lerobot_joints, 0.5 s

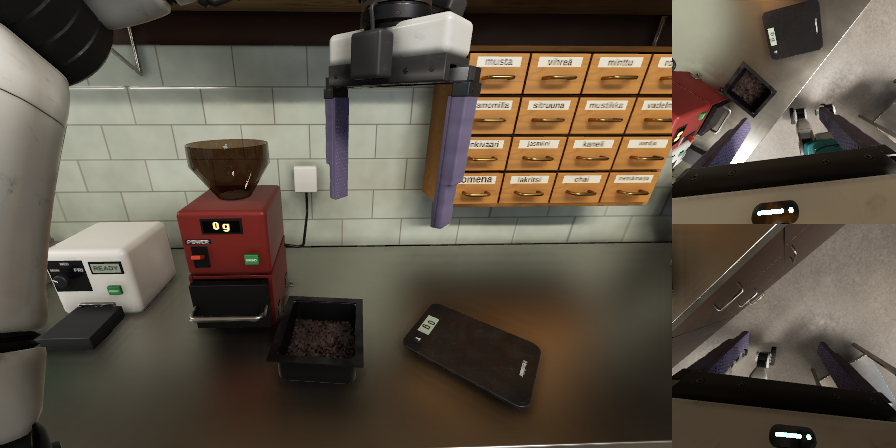R joints 109 41 -96 83 -76 98 -137, 516 -241 141, 0 0 -100, 0 -100 0, 128. L joints 158 32 -131 80 -39 105 -146, 406 241 354, 0 0 -100, 0 -100 0, 128. Torso joints 348. Camera 137 64 454, 67 63 -38, 69 -73 0
{"right_j1.pos": 109.5, "right_j2.pos": 40.7, "right_j3.pos": -96.4, "right_j4.pos": 83.2, "right_j5.pos": -76.1, "right_j6.pos": 98.0, "right_j7.pos": -137.2, "right_grip.pos": 100, "left_j1.pos": 158.1, "left_j2.pos": 32.0, "left_j3.pos": -130.6, "left_j4.pos": 80.4, "left_j5.pos": -38.7, "left_j6.pos": 105.1, "left_j7.pos": -145.5, "left_grip.pos": 100, "t1.pos": 348.3}

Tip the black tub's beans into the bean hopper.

{"right_j1.pos": 109.2, "right_j2.pos": 40.8, "right_j3.pos": -96.5, "right_j4.pos": 83.6, "right_j5.pos": -76.3, "right_j6.pos": 97.7, "right_j7.pos": -137.1, "right_grip.pos": 100, "left_j1.pos": 158.1, "left_j2.pos": 32.3, "left_j3.pos": -130.7, "left_j4.pos": 81.1, "left_j5.pos": -38.8, "left_j6.pos": 104.6, "left_j7.pos": -145.3, "left_grip.pos": 100, "t1.pos": 371.0}
